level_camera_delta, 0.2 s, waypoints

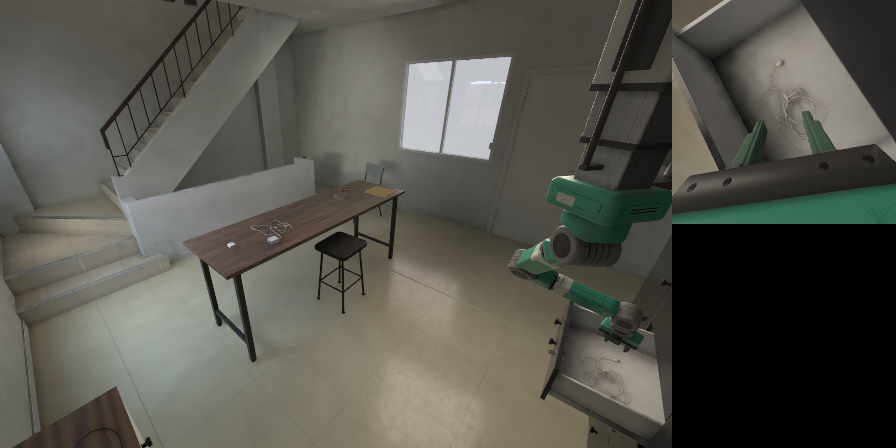R 1124 937 811, 41 88 23, 49 0 -87, 50. Base. Camera 1864, 0 43 90, 100 1 0

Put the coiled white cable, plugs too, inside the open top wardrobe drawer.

R473454493500500500500 B500500500
